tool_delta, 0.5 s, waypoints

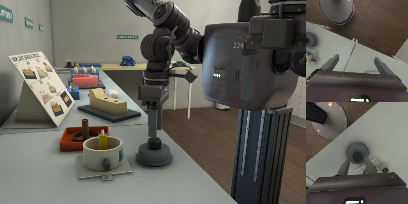R 11 223 647, 0 100 0, -24 0 -97, 46. L 196 80 380, 0 100 0, 58 0 -81, 110. Base. Camera 310, 1 23 97, 100 -2 0

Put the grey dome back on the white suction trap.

R500502535500501496500 L500500500 B500500500
